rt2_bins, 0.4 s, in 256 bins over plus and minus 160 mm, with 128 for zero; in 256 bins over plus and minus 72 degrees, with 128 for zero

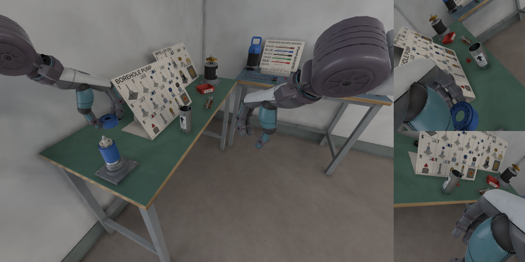R 614 -121 212, -1 1 -100, 91 42 0, 34, tips 21 31 153, 34 85 155, 9 85 154. L 662 315 221, 2 -1 -100, -94 34 -2, 43, tips 21 -26 153, 34 -91 155, 9 -88 154. Base. Camera 252 6 494, 80 6 -60, 7 -100 0

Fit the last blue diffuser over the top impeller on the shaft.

0 128 128 128 128 128 128 183 128 128 128 128 128 128 128 128 128 117 142 111 128 128 133 194 128 128 128 128 128 128 128 128 128 128 128 128
